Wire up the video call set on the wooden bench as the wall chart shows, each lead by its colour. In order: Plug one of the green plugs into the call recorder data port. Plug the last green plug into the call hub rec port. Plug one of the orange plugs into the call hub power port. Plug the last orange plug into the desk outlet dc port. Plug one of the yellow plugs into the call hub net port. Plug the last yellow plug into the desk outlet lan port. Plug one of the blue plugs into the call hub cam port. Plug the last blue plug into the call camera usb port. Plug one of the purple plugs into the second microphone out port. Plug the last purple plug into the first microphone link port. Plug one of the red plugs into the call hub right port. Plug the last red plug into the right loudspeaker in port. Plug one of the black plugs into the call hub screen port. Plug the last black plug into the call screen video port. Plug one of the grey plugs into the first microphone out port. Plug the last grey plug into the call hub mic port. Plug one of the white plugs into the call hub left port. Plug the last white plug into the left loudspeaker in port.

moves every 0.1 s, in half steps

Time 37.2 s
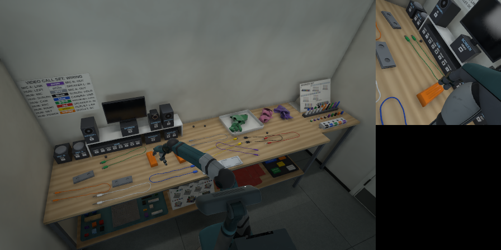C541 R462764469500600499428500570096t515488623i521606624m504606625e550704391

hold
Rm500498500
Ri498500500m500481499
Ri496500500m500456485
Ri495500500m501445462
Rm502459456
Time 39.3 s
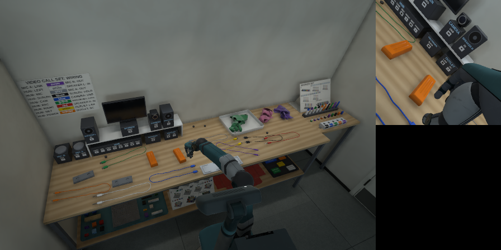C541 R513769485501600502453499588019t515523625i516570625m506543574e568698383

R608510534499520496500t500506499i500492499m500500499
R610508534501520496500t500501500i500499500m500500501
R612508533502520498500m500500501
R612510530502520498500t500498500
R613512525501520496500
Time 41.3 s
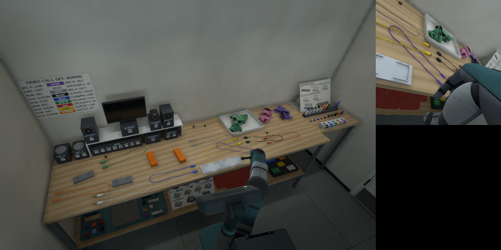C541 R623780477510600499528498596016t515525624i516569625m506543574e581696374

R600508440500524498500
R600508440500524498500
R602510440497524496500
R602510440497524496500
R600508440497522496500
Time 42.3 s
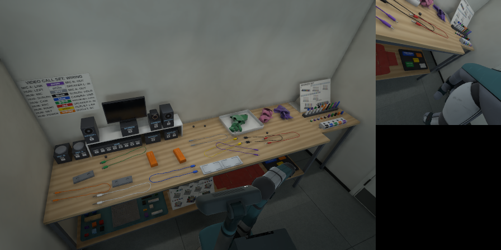C541 R670784449511599493563498577016t515525624i516569625m506543574e588696374

R600508438498520498500
R596510441498520498500
R589508444498518498500
R562504458499512496500
R531502479
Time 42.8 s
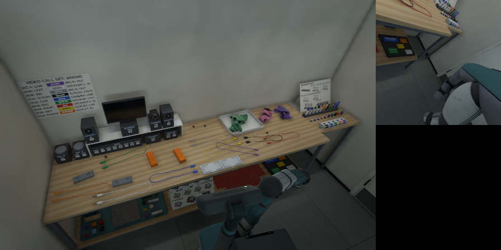C541 R693786435511599490575498566016t515525624i516569625m506543574e598698377

hold
hold
R502500498
hold
hold
B500500504
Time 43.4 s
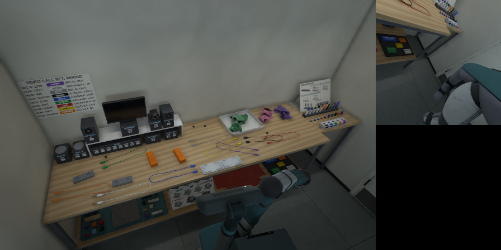C541 R693786435511599490575498566016t515525624i516569625m506543574e598699377

B500500511
B500500520
B500500527
B500500534
R498500502 B500500541
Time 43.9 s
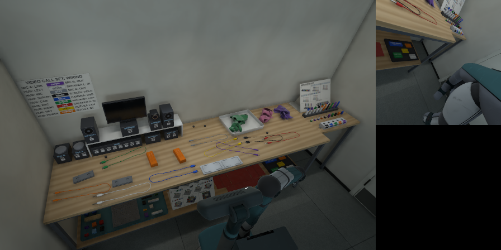C541 R686786443512599491570498572016t515525624i516569625m506543574e596699378

B500500548
B500500555
B500500560
B500500566
B500500570
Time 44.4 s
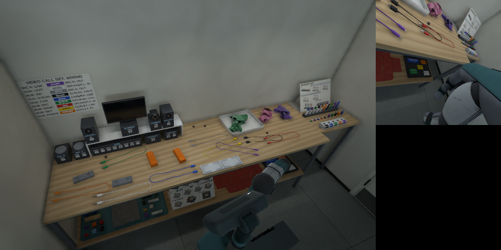C541 R668786461514599493555498583016t515525624i516569625m506543574e590699381

B500500574
B500500578
R498500500 B500500582
B500500583
B500500584
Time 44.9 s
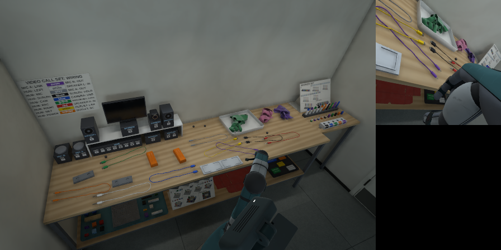C541 R628786483515599498527498596016t515525624i516569625m506543574e581699383

B500500585
B500500587
B500500586
B500500585
B500500583
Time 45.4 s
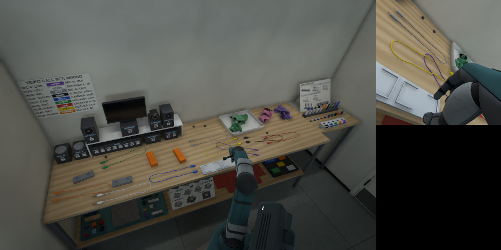C541 R585786491515599503495498600016t515525624i516569625m506543574e571699381

B500500581
B500500577
B500500573
B500500569
B500500563
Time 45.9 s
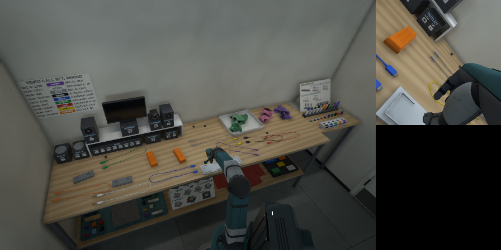C541 R546786487513599507468498595016t515525624i516569625m506543574e562699377

B500500558
B500500552
R500500500 B500500545
B500500539
B500500532
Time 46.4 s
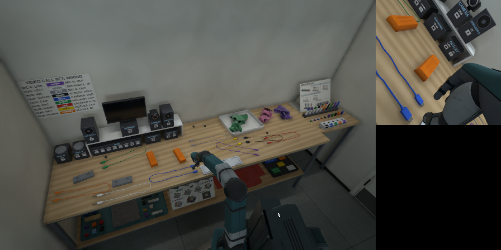C541 R521786478512599509451498587016t515525624i516569625m506543574e558699373

R500500500 B500500524
B500500516
R502500502 B500500509
B501500503
B505500499
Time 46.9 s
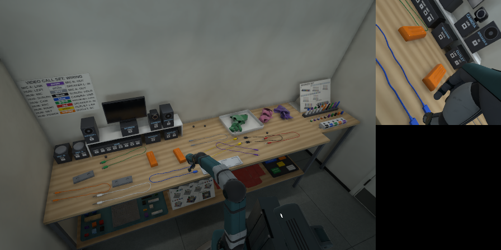C541 R515786475512599510446498584016t515525624i516569625m506543574e557699372

B512500499
B518500500
B524500500
B530500500
B536500500
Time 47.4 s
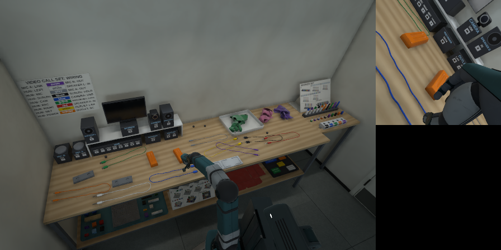C541 R506786475511599510447498584016t515525624i516569625m506543574e546699372

B542500500
B547500499
B551500500
R498500500 B556500500
B560500500
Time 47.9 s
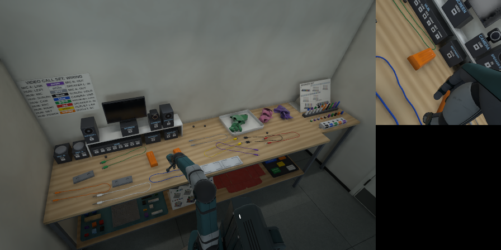C541 R479786474512599510447498584016t515525624i516569625m506543574e521699371

B564500500
B567500500
B569500500
B571500500
B573500500
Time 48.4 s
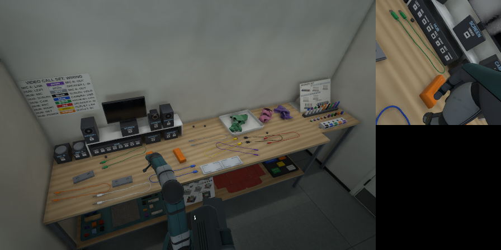C541 R443786472512599510447498585016t515525624i516569625m506543574e485699370

B575500500
B576500500
B576500500
B575500500
B574500500
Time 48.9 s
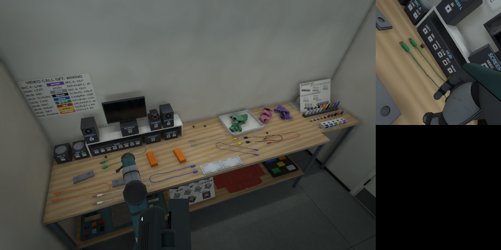C541 R403786471512599510447498585016t515525624i516569625m506543574e445699368

B572500500
B571500500
B569500500
B565500500
B561500500
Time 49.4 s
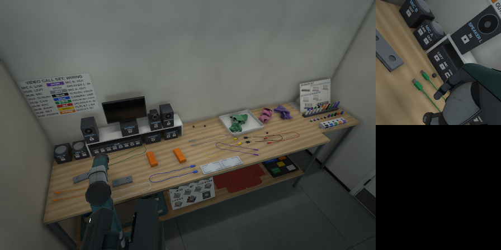C541 R366786470512599510447498585016t515525624i516569625m506543574e408699367

B558500500
B554500500
B549500499
B544500499
B539500500
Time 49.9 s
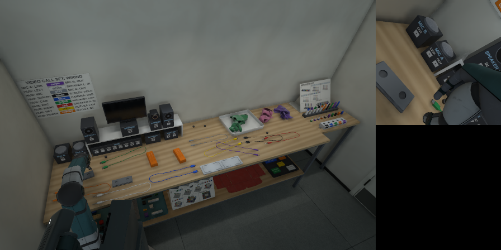C541 R341786469512599510447498585016t515525624i516569625m506543574e380699366

B534500500
B528500500
B521500500
B515500500
B509500500
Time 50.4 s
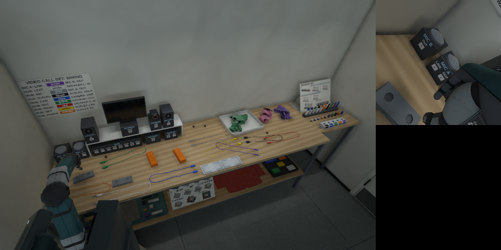C541 R325786469512599510447498585016t515525624i516569625m506543574e366699366

B503500498
B500500488
B500500475
R500500500 B500500470
B500500479
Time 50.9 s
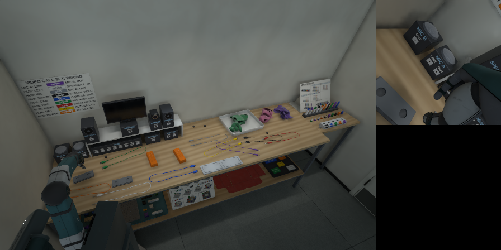C541 R331786472512599509452498588016t515525624i516569625m506543574e367699367

hold
hold
R498500500
hold
R500500500
hold
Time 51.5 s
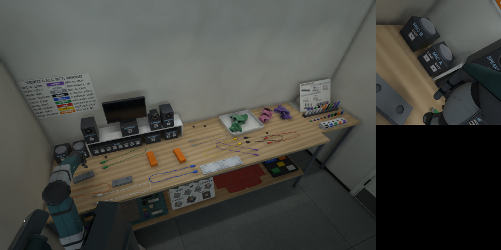C541 R333786473512599509453498588016t515525624i516569625m506543574e367699367

hold
R510508527501498496500
R519516558505496491500
R527524583506494489500
R532528592506492487500
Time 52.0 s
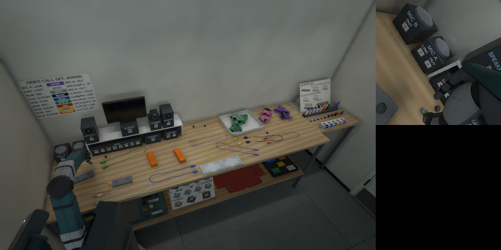C541 R337790486518598512450499586016t515525624i516569625m506543574e366702376

R535534596506490485500
R534540592506490487500
R524544563507494491500
R513544530505496495500
R505528509
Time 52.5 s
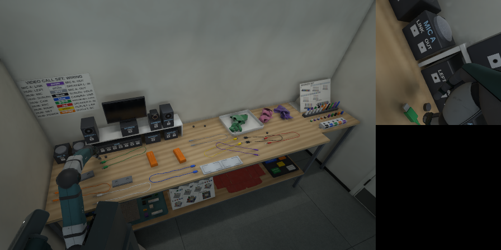C541 R343800502526595517445500583016t515525624i516569625m506543575e364711393

hold
hold
hold
R509520505500502500500
R518538511500504500500
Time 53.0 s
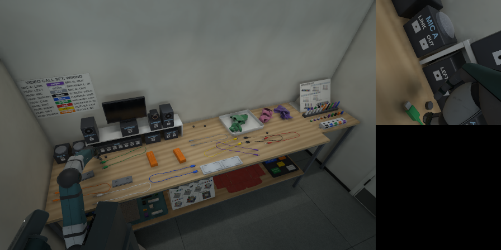C541 R345804503526595517445500584016t515525624i516569625m506543575e365712394

R520546513500504500500
R516544512500504500500
R509538507
R504530501
R502516500
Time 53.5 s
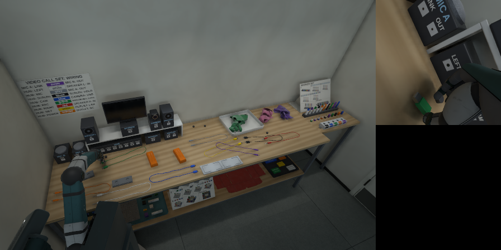C541 R347813505526595516447500585016t515525624i516569625m506543575e365716399

hold
hold
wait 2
R500502500
R498506500
R498508500
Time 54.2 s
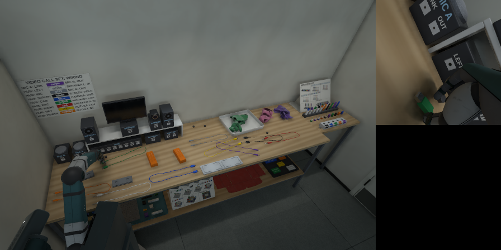C541 R347814505526595516447500585016t515525624i516569625m506543575e365717400

R500506500
R500506498
R500506498
R500508500
R500508500
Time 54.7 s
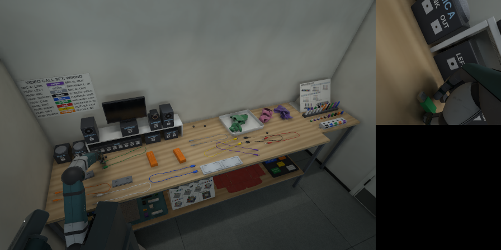C541 R347816505526595517447500585016t515525624i516568625m506543575e365717401

R500510500i499501500
R500500500
hold
hold
hold
hold
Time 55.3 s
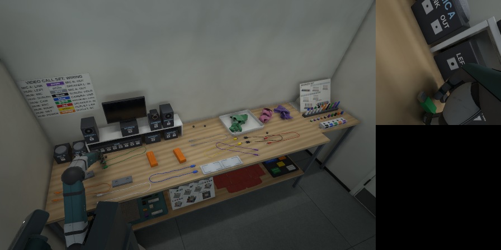C541 R347816505526595516447500585017t515524624i515569625m506543575e365717401

hold
R502500500t500504500i500496500
hold
Rt500504500i500495500
Rt500504500i500495500
Ri500495500
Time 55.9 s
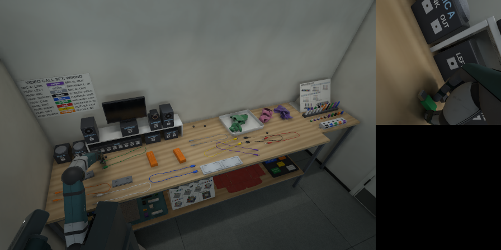C541 R347816505526595516447500585009t515530624i515564626m506543574e365717401

Rt500503500i501495500
Rt500503500i501494500
Rt500503500i501494500
Rt500504500i501494500
Rt500503499i501495498
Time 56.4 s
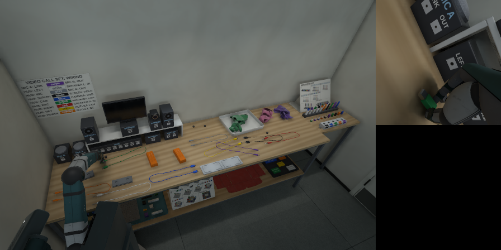C541 R347816505526595517447500585004t515532624i516559627m506543575e365717401

Rt501508497i502490496m500500497
Rt501514495i502485493
Rt501513496i502487495m500500497
Rt501508498i501493498m500500497
R500500502t501506499i501495499m500500497
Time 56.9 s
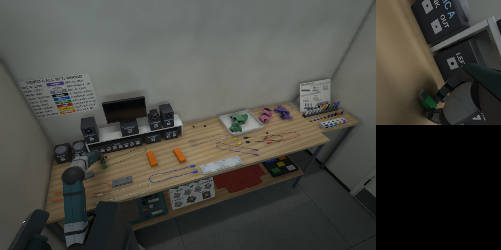C541 R347816505526595516447500585003t515532624i516557625m506544571e365717401

Rm500500497
Ri501494498m500500497
R500498500t501509497i501493497m500500497
R500480500t501507498i501494498m500500497
R500460500m500500497
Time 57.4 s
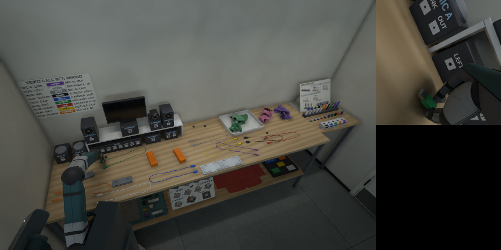C541 R347814505526595516447500585003t516533624i516558625m506544566e365717400

R500450500
R500458500m500501498
R500474500
hold
hold
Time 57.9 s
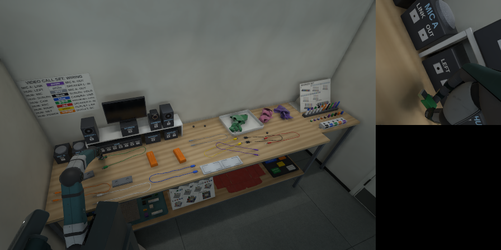C541 R347806505526595516447500585004t516533624i516558625m506545564e365714397

hold
R506468499498504502500
R512434498499508504500
R516406498499510506500t501508498i501492498
R518398499499510506500t501507498i501493498
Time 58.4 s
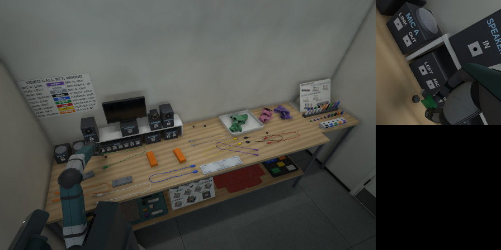C541 R350791505524596514452499588004t516533624i516558626m506545563e367711393

R520392499499510506500
R522390499497512507500
R530394497497516509500
R542400498498520510500
R558418495498526512500
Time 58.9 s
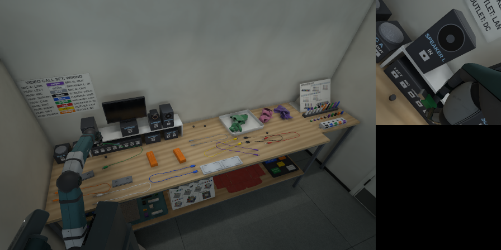C541 R358764504518598510466497594004t516533624i516558626m506545563e370706386

R572438493496532515500
R582468492496536517500
R590488490498536516500
R597500489498540516500t501508498i501492497
R603502488499542518500m500500499
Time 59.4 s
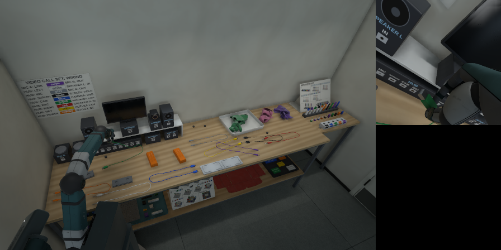C541 R379758501504600503500497600004t516533624i516558625m506545563e376704382

R597506489499540518500
R587512489500536514500
R581536490500532514500t501510497i501491497
R579562490500532512500t501507498i501494498
R568582492502526510500
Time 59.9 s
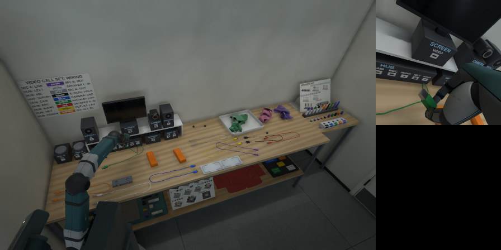C541 R400768499491600504532499595004t516533624i516558625m506545563e381704382

R551588492501518506500t501508498i501493498
R540588494501514504500t501509497i501490497
R534588495501512504500t501507498i501492498
R530594495501510504500i501493498
R526600496501510504500
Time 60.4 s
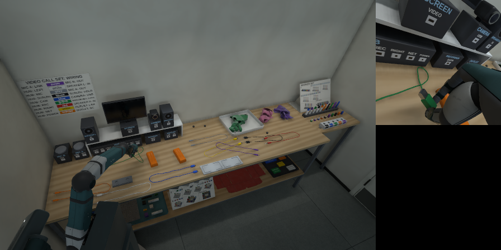C541 R409792498487599506543500590004t516533624i516558626m506545562e385707387

R516602500
R504594501
R496570503
R493544505
R489528506502498500500
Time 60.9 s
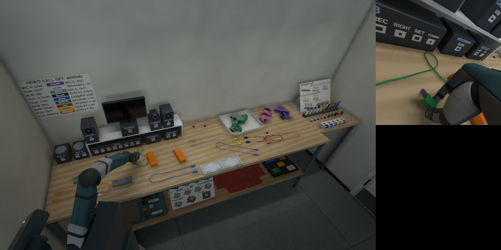C541 R409811499486599506544501590004t516533624i516558626m506545562e388713395

R487524506
R485522506
R487520506503502504500
R490514503505512509500
R496506503511524517500
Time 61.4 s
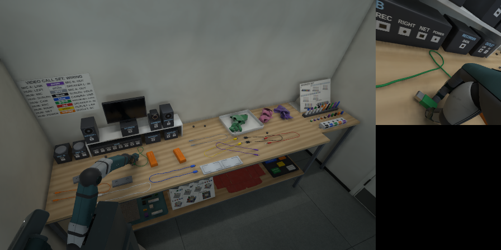C541 R406816500484598509546500589004t516533624i516558626m506545562e387715397

R500502500515532522500
R502502500518534526500
R500502500520534525500
R500504500522534525500
R500504498524532525500
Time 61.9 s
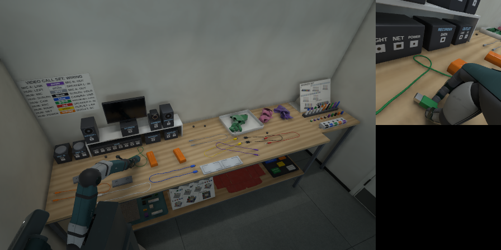C541 R406816501468589532571500571004t516533624i516558626m506545562e388714396

R500504498528528524500t500508498i501491497
R498506498532526523500t501510497i502489496
R498508500534524525500t501512497i502488496
R498508500534522523500t502513496i502487495
R498508500536518523500t502515495i502485494
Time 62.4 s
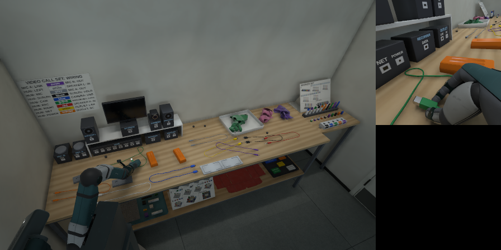C541 R405816502461565566586500551003t515533624i516558625m506545562e388715398

R496508501533514519500t502516495i503484494
R496508503529510516500
R498504502518506509500
hold
Rt502513496i501487495
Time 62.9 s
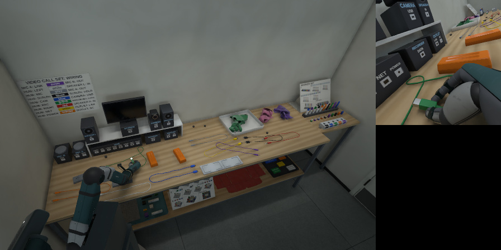C541 R404817503460549578589501545003t515534624i517558625m506545562e389719402

Rt501508498i500492497
Rt502509497i501490496
Rt501506498i500493498
Rt501504499i500495499
Rt501503499i500497499m500500502
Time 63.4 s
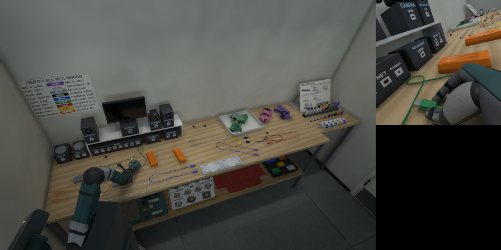C541 R404817503460549578589500545004t516533624i516559626m506545562e389719402

Rm500499503
Rm500499504
hold
Rm500500502
Rt500502499m500500502
Rt500502500i500497500
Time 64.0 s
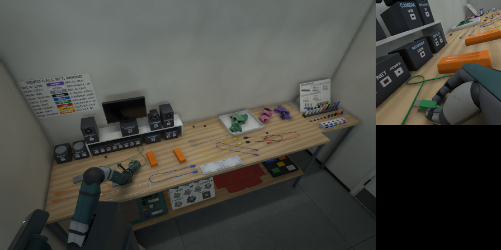C541 R404817503460549578589500545004t516532624i516559625m507544567e389719402

Rt500502500m500500502
Rt501504499i501496499
Rt501507498i501493497m500500499
Rm500500497
Rt500508498i501493498
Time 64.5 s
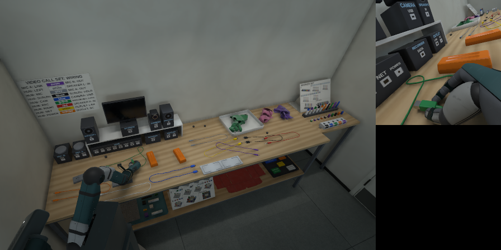C541 R404817503460549578589500545004t516532624i516558625m507544568e389719402

R500494500m500500497
R500474500m500501498
R500458500m500501498
R500452498
R500460500
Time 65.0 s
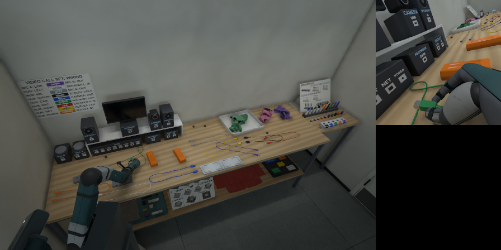C541 R404809503461549578589501545004t515533624i516558626m507545564e388715398

R500478500
hold
hold
R505466503
R507432507
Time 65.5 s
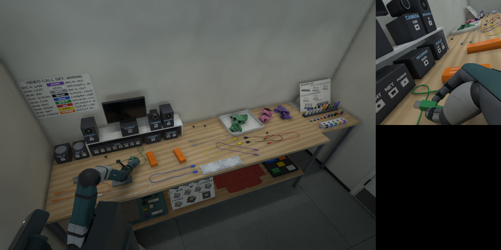C541 R405804503461549578589500545004t515533624i516558626m507545564e387713394

R511408508500502500500t501509498i501491497m500500499
R514398510t501508498i501492497
R519392515500502500500i501492498
R525394520500504500500
R542408534500506500500i501491498
